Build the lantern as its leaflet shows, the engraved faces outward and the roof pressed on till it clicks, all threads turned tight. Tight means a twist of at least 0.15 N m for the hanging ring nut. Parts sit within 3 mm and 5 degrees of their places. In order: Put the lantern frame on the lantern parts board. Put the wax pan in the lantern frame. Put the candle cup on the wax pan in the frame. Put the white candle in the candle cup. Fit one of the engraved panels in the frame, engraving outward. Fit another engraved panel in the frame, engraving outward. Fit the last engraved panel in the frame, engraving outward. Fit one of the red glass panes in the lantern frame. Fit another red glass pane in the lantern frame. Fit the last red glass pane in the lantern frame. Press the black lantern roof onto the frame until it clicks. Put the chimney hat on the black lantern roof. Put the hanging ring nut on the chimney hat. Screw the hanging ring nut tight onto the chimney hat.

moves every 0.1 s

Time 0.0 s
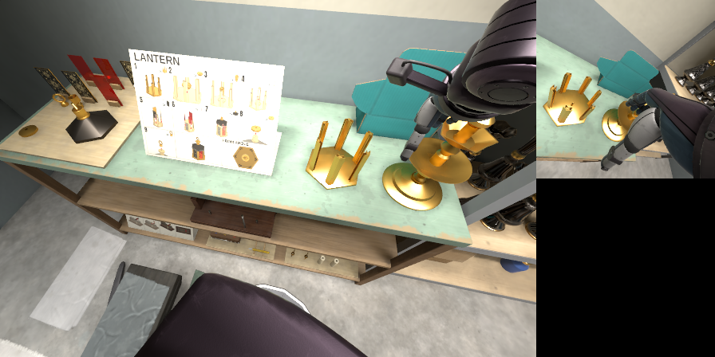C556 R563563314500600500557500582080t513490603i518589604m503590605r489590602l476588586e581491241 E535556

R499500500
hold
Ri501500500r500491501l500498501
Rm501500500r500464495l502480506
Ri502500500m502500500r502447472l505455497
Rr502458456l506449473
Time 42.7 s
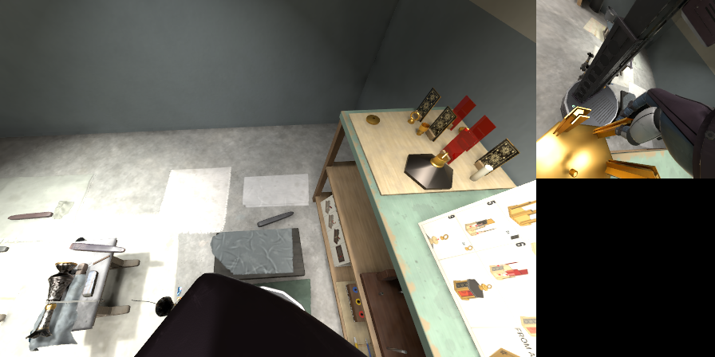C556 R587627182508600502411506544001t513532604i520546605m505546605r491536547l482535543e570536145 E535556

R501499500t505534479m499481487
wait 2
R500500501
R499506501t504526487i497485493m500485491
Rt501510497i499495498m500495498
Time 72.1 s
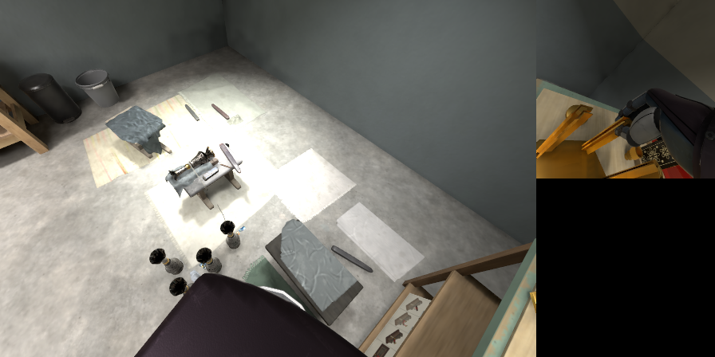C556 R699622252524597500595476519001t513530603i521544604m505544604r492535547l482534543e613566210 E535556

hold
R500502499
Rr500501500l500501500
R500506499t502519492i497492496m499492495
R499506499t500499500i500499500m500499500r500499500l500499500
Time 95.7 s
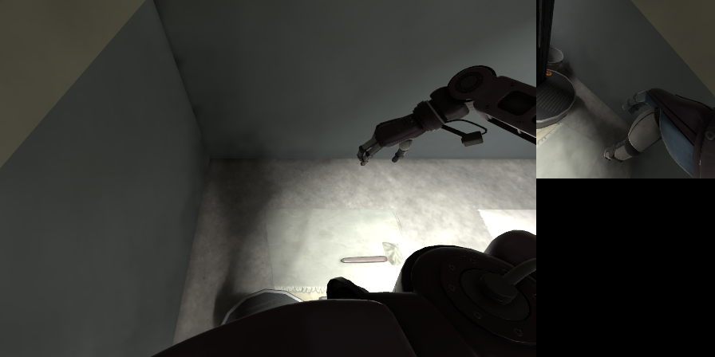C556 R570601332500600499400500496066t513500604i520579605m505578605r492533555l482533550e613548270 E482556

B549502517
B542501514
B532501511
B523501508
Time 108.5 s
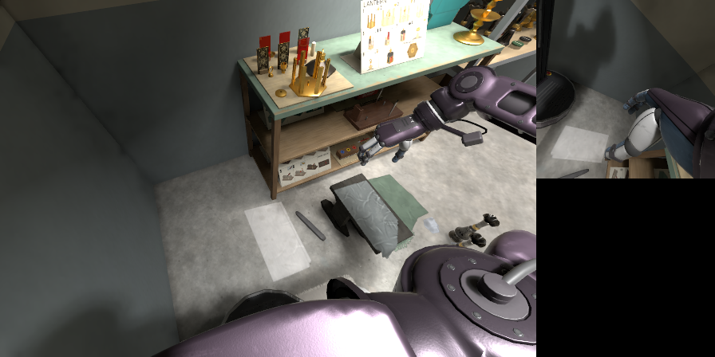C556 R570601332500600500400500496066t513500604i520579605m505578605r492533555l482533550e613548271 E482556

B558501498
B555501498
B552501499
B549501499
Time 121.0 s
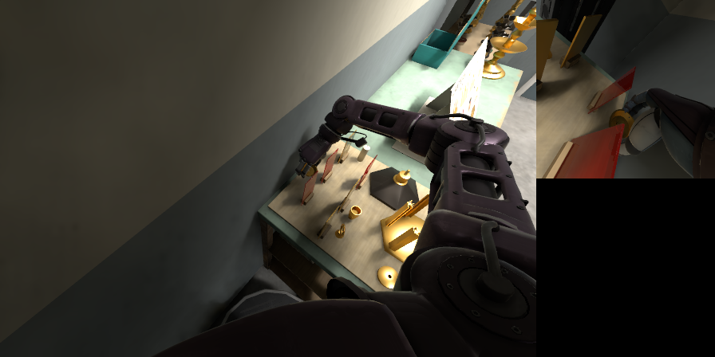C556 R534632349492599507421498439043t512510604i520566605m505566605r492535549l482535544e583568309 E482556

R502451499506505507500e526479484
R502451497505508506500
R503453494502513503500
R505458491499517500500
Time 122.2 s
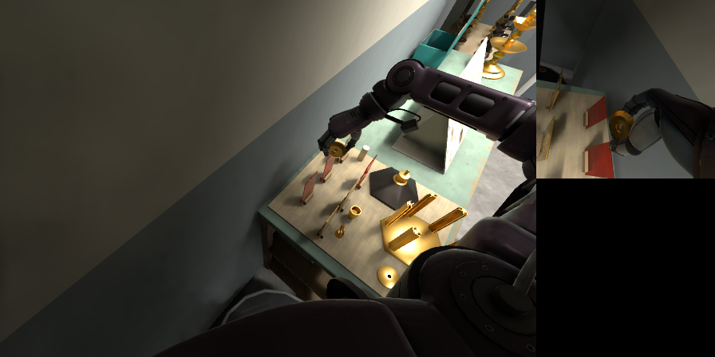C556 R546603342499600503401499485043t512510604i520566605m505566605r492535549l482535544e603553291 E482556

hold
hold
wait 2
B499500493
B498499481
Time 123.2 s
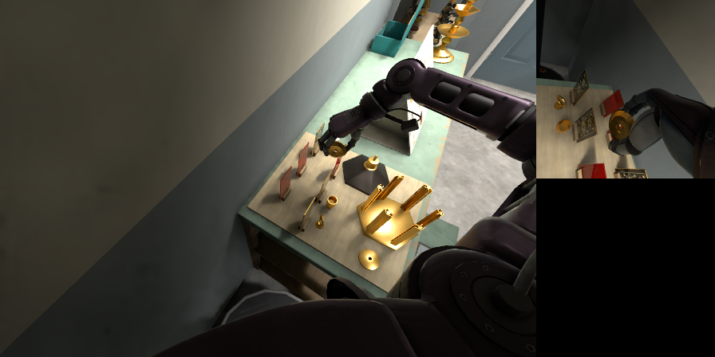C556 R546603342499600503401500485043t512510604i520566605m505566605r492535549l482535544e601553294 E482556

B494498430
B494498429
B495499431
B496499436
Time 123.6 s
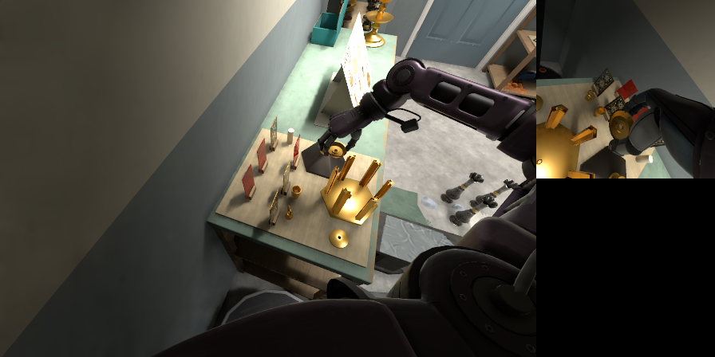C556 R546603342499600503401499485043t512510604i520566605m505566605r492535549l482535544e601553294 E482556

B496499447
B497499457
R499500500 B498499470
B499499484
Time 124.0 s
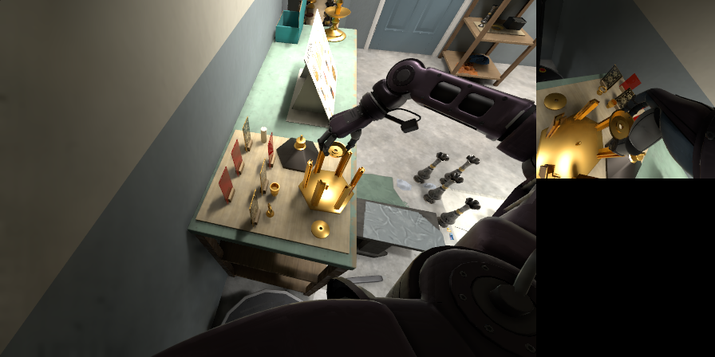C556 R546603342499600503401499485043t512510604i520566605m505566605r492535549l482535544e602553292 E482556

hold
hold
hold
hold
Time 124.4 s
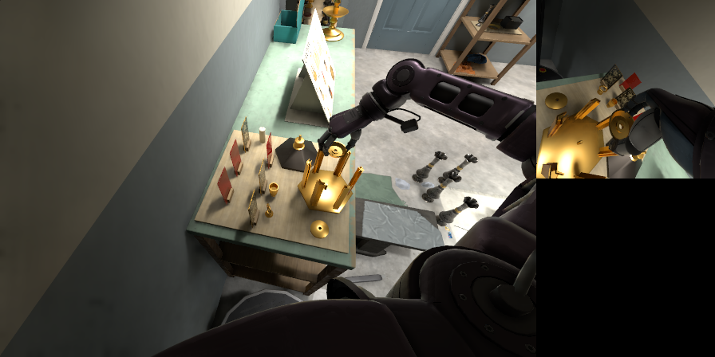C556 R546603342499600503401500485043t512510604i520566605m505566605r492535549l482535544e603553291 E482556

hold
R502505497500501499500
R503512496500502499500
R505518495500503499500
R505521495499503498500
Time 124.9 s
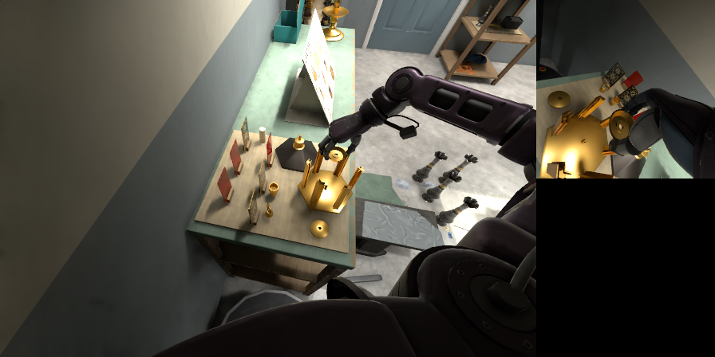C556 R547608341500600503401500487043t512510604i520566605m505566605r492535549l482535544e604554290 E482556

R504518496499503498500
R501514498500502499500
R500507499
Ri500497500r500501499
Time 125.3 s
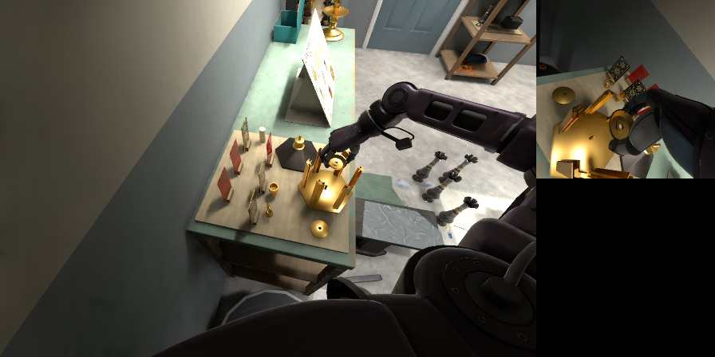C556 R549614340502600503401502490043t512510604i520566605m505566605r492535549l482535544e604555290 E482556

hold
hold
R499505500
R498512500
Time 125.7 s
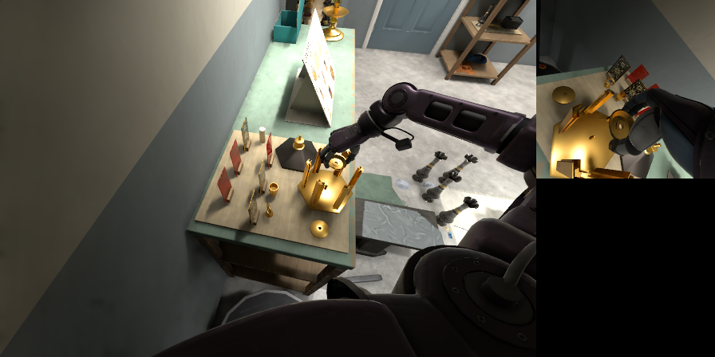C556 R549615341502600503401502490043t512510604i520566605m505566605r492536548l482535544e604555290 E482556

R498521499
R499526499
R500528499
R499530500
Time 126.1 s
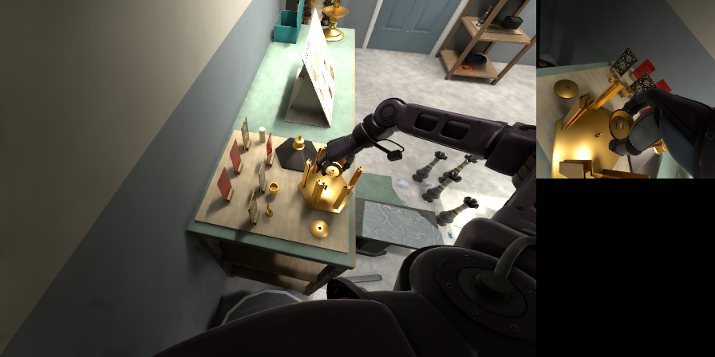C556 R548624340502600502401502490043t512510604i520566605m505566605r492536548l482535544e603558291 E482556

R499529500
R499526499
R499519499500501500500
R499513499
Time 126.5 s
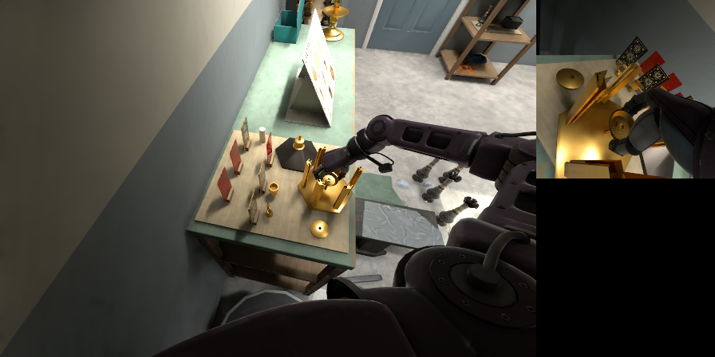C556 R548635340502600502400502490043t512510604i520566605m505566605r492536548l482535544e601562293 E482556

R499506499500500500500
hold
hold
hold
R500502500
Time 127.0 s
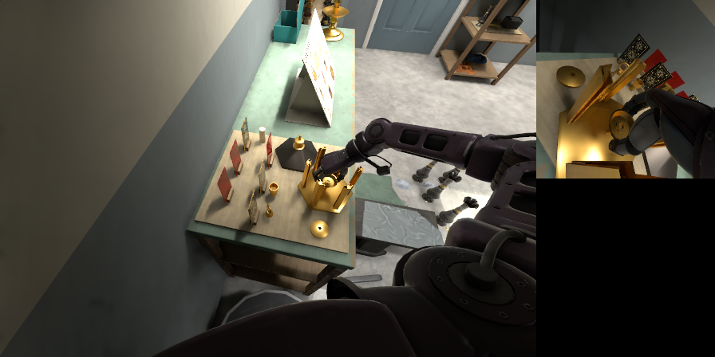C556 R548637340501600502400502490043t512510604i520566605m505566605r492536548l482535544e600563294 E482556

R500504500
R499505500
R499505499
R499506499
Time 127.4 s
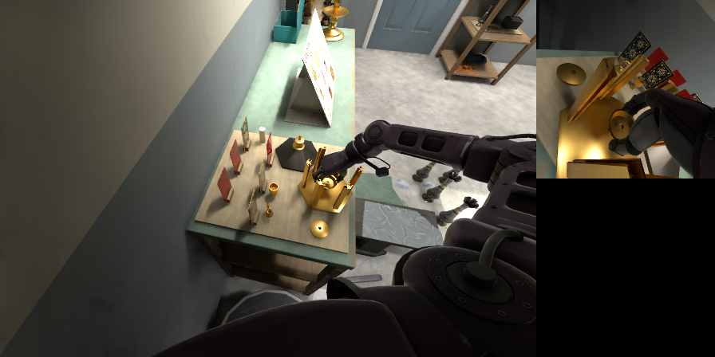C556 R549639341501600502400502490043t512510604i520566605m505566605r492536548l482535544e600564294 E482556

R499506499500500499500
R499504499501500498500
R499503499501500498500
R499502500500500498500
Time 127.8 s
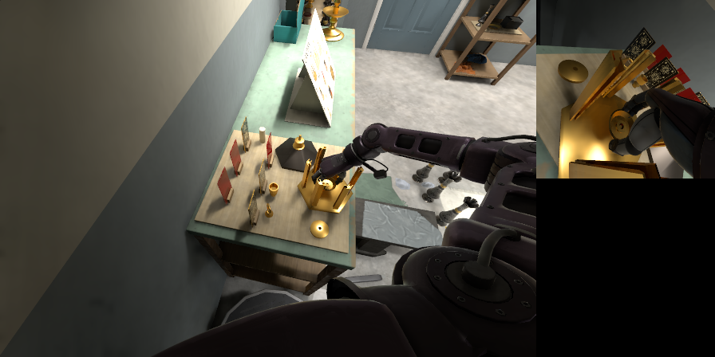C556 R549641340503600503401504490043t512510604i520566605m505566605r492536548l482535544e599565295 E482556

R498502500500500498500
R499502500500500498500
R499503499501500497500
R499503499
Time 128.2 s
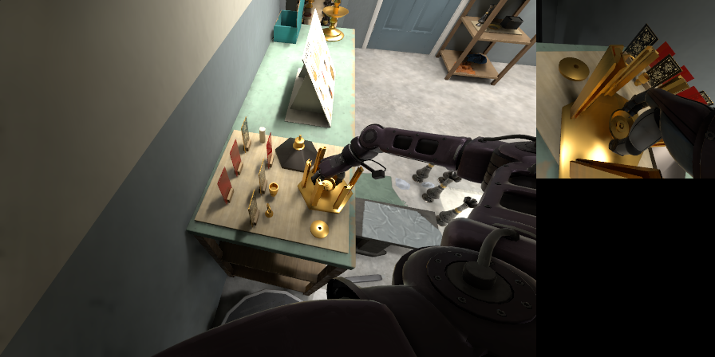C556 R549642341506600503401507490043t512510604i520566605m505566605r492536548l482535544e599565295 E482556

R498502499500500498500
R498502499500500498500
R498502499500500498500e499497502
R499502499500500498500
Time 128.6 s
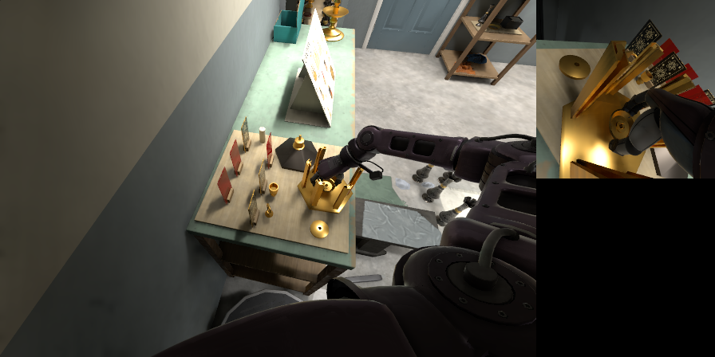C556 R548644340509600503401509491043t512510604i520566605m505566605r492536548l482535544e598565296 E482556

R499502499500500498500
R499502499501500497500
R499502499
R499502500500500498500
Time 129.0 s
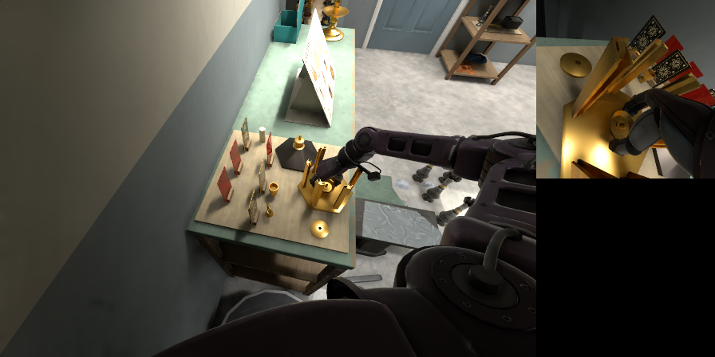C556 R548645340512599504401512491043t512510604i520566605m505566605r492536548l482535544e598565297 E482556

R499503499500500498500
R499503499500500498500
R499502499500500498500
R499499499500500500500
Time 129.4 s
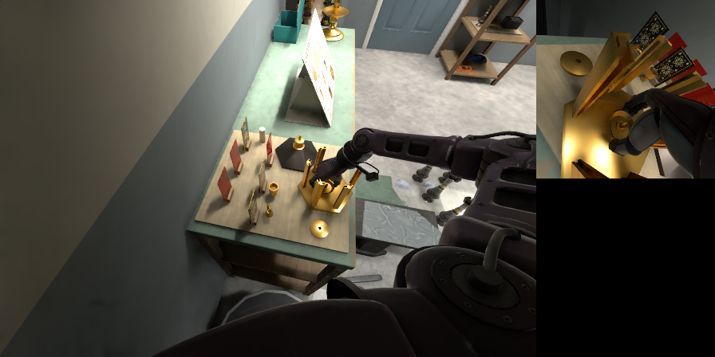C556 R548645341514599503402515491043t512510604i520566605m505566605r492536548l482535544e597565298 E482556

hold
hold
hold
hold
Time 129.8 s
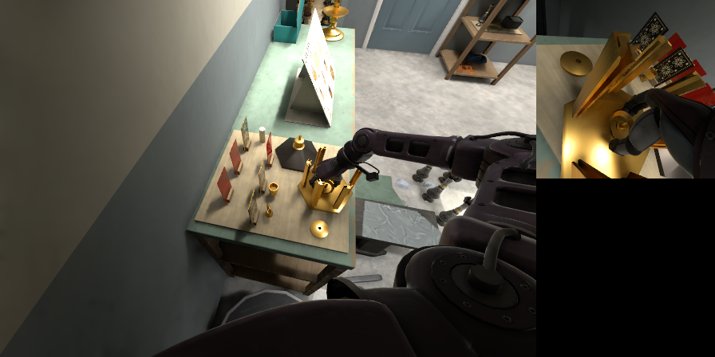C556 R548645340514599503401514491043t512510604i520566605m505566605r492536548l482535544e597565297 E482556

hold
Rt501506500m500497500
Rt500502500i500499500m500499500
Rt500499500i500501500m500501500
Rt500497500i500503500m500503500
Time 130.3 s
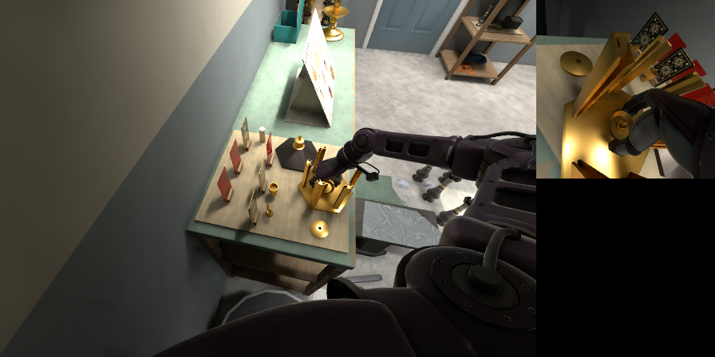C556 R548645340514599503401514491044t512509604i520566605m505567605r492536548l482535544e597565297 E482556

Rt500496500i500505500m500505500
Rt500491500i500510500m500509500r500498502l500499502
R500500500t500494500r500498503l500499503
Ri500508500r500499505l500500503
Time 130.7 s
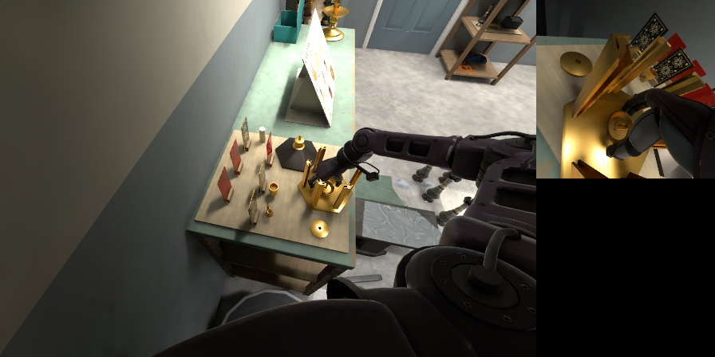C556 R548645341514599503401514491061t512502605i520575605m505575605r492534550l482534545e597565297 E482556

R499500499m500502500r500500504l501499503
R499493499i500504500r500500503
R499484499l501499502
R499472500i500499500r500500502
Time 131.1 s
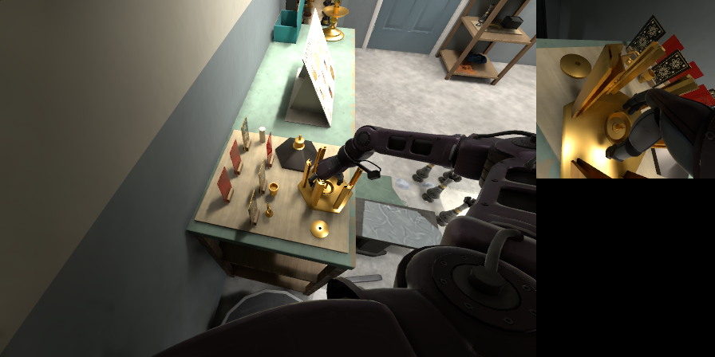C556 R548642340514599504401514491065t512501604i520579605m505577605r492534554l482533549e598564296 E482556

R499463499t500501500i500498500l500500501
R499456499l500500501
R499453499t500505500i500496500m500495500
R497451500500502500500t500505500i500497500
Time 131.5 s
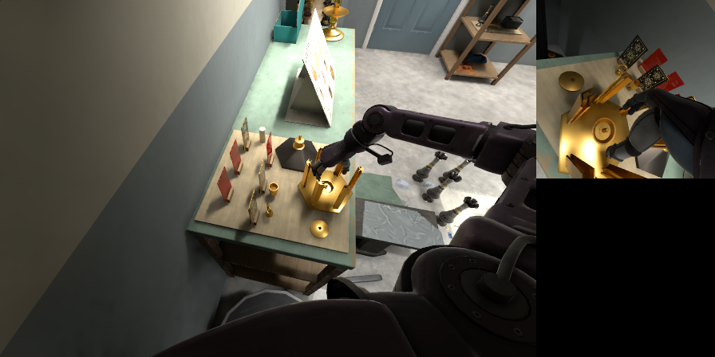C556 R548626340514599504401514491061t512502604i520577605m505576605r492534555l482533550e602558293 E482556

R494453500499505500500t500506500m500497500r500500499l500500499
R483463500498514500500t500503500i500497500m500497500r500500501l500500501
R471476499498524500500t500505500i500495500m500495500r500500501l500500501
R464487498499530501500i500495500m500495500
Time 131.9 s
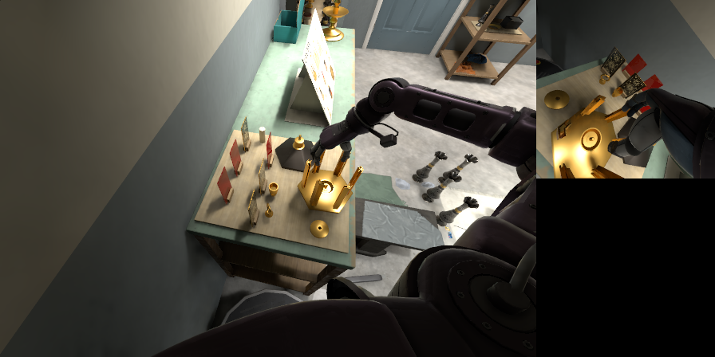C556 R542610340514599500401514509051t512508604i520572605m505570605r492534556l482533550e602554293 E482556

R464494495500531503500t500504500i500495500m500496500
R470500494501527503500t501500500i500499500m500499500r500500499
R476505495501521503500t500505500i500498500m500497500l500500499e497499505
R480507496501517502500t500501500i500497500m500499500e496499506
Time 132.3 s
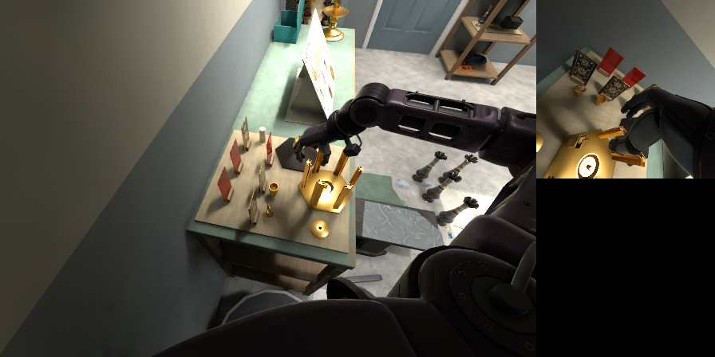C556 R530610339510599496411511544043t513512604i520569605m505567605r492534555l482533550e601554295 E482556

R482507496501516502500t500504500m500498500e495503506
R482510496501516502500t500499500m500501500
R481512497502516502500
R481513497502516502500m500501500
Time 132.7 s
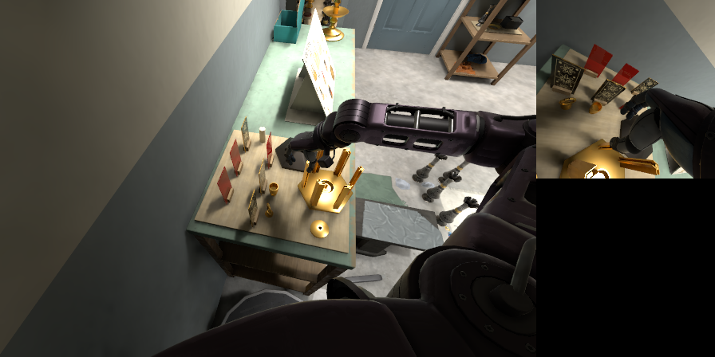C556 R524613338507600495421508561040t513513604i520566605m505566605r492534555l482533550e598557298 E482556

R481514497502517502500
R477521497502522502500
R472528497503526502500
R472531498503526503500
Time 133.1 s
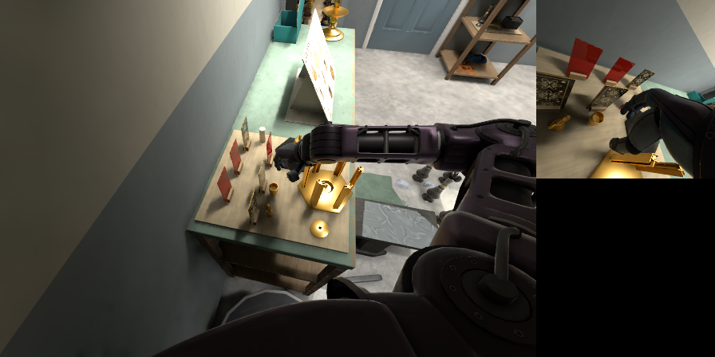C556 R514622337503600497445504583041t513512604i520566605m505566605r492534555l482533550e590565305 E482556

R478529500503523502500
R486523501503517501500
R490517500502512501500
R495509500501507501500
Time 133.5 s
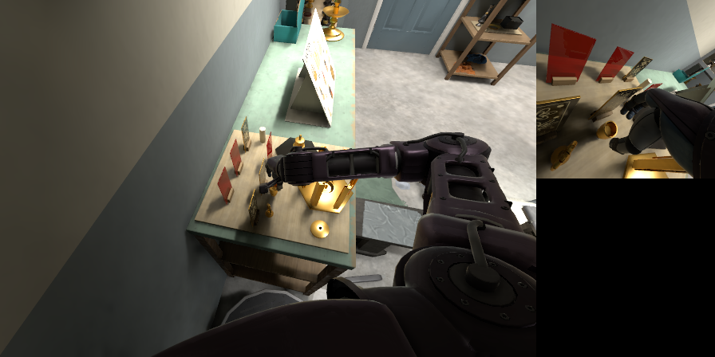C556 R507632337500600500467500595041t513512604i520566605m505566605r492534555l482533550e581575308 E482556

hold
hold
R499505499
R499511500500499499500
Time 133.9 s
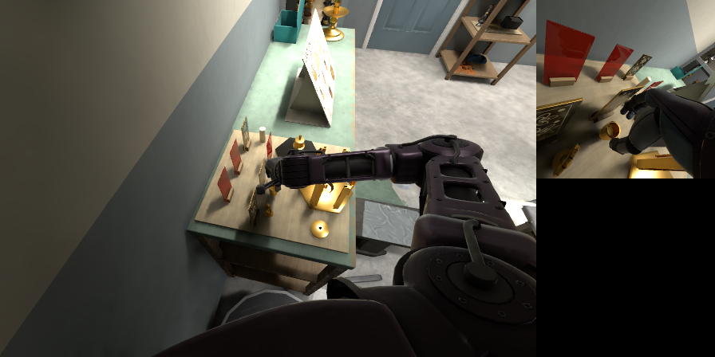C556 R507634337500600500470500595041t513512604i520566605m505566605r492534555l482533550e581576308 E482556

R499516500
R500517500t500505500i500495500m500495500
R500514499
R499510499t500505500i500495500m500495500e498502500
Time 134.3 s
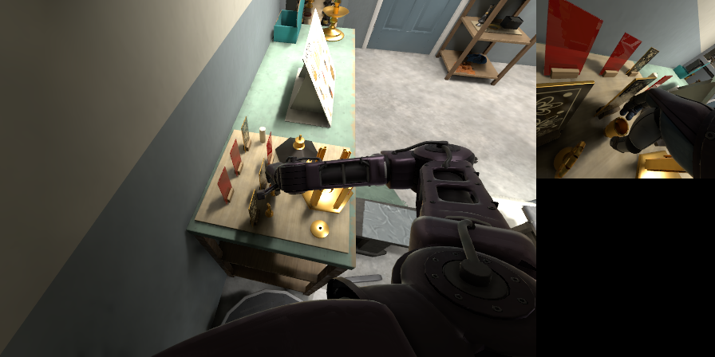C556 R507640337500600500469500595034t513516605i520562605m505563605r492534555l482533550e580579307 E482556

R499505499t500504500i500495500m500495500
R499502499t500504500i500495500m500495500
Rt500504500i500495500m500495500
Rt500505500i500494500m500495500
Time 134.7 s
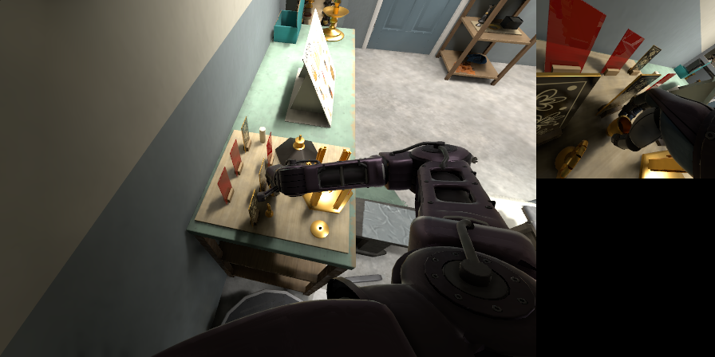C556 R507642337500600500469500595026t513519605i520557606m505558606r492534555l482533550e579579308 E482556

Rt500505499i499497499m500498499
Rt501514496i499494498m500494497r500500498l500500498
Rt502522493i498491497m500491496l501500498
R500496500t502522493i499490497m499490496r500500497
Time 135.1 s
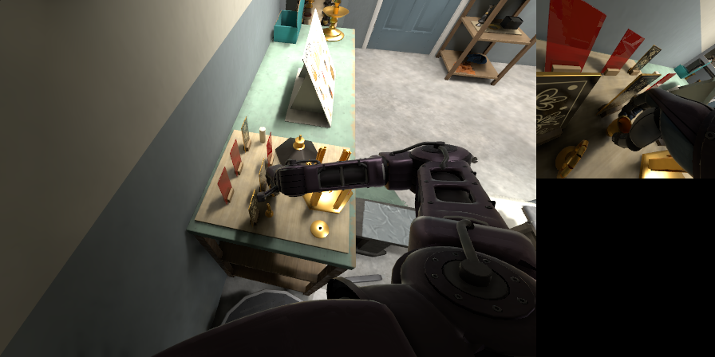C556 R507642337500600500469500595023t513521604i520556605m505557605r492534554l482533548e579579308 E482556

R500488500t502522493i498488497m499488496l501501498
R502479500500498500500i498488496r500500498
R506471500500494499500r500500498l500500498
R512463500500491499500m500489496r500500498l500500498
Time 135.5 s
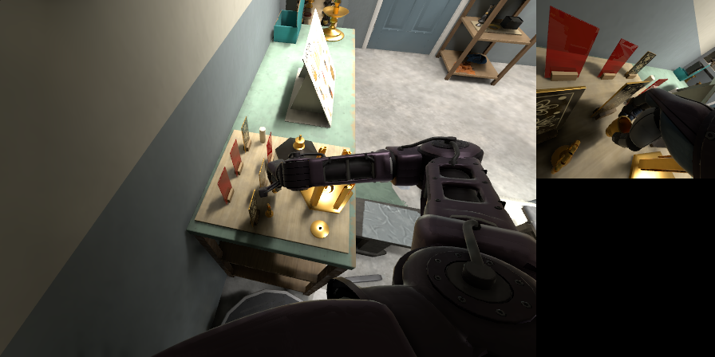C556 R508635337501600500466500594022t513521604i520555605m504556605r492534551l483534546e582575308 E482556

R516456501500488499500
R519452501500485499500r500500498l500500498
R521451500500484499500
R526454499499482499500
